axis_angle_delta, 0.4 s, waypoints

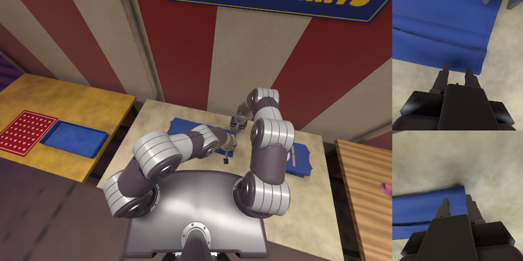R 499 -263 58, 1 0 -100, -27 -96 -1, 38. L 362 -172 64, 23 -5 -97, -27 -96 -2, 39. Base. Head 0 60. Camera 10 -2 914, 50 0 -87, 0 -100 0

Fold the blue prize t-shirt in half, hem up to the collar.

right position: 0.0 0.0 0.0; rotation: 0.04 -0.27 0.96 0.1
left position: -1.1 -4.8 -0.8; rotation: -0.65 0.20 0.73 0.7
